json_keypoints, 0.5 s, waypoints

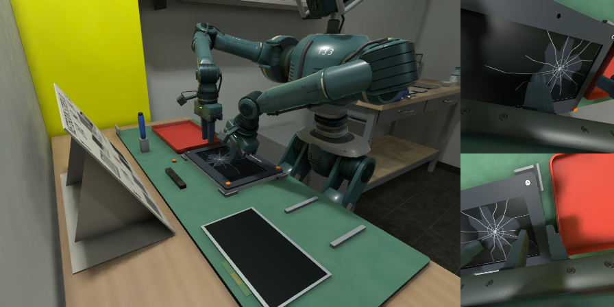R 443 -109 70, 1 0 -100, 1 -100 0, 29. L 427 21 38, 1 -43 -91, 1 -91 43, 0. Base. Camera 834 639 392, -49 -77 -41, -84 53 2
{"right": {"points": [441.4, -109.2, 189.6, 442.4, -84.5, 69.6, 442.9, -134.0, 69.6]}, "left": {"points": [425.6, 71.7, 146.9, 426.8, 11.6, 42.5, 426.6, 29.7, 34.0]}, "base": [0.0, 0.0, 0.000]}

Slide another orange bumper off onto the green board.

{"right": {"points": [348.2, -111.7, 184.1, 348.2, -86.9, 64.1, 348.7, -136.4, 64.1]}, "left": {"points": [425.9, 70.7, 140.1, 426.7, 10.9, 35.6, 426.5, 29.0, 27.1]}, "base": [-0.1, 0.0, 0.000]}
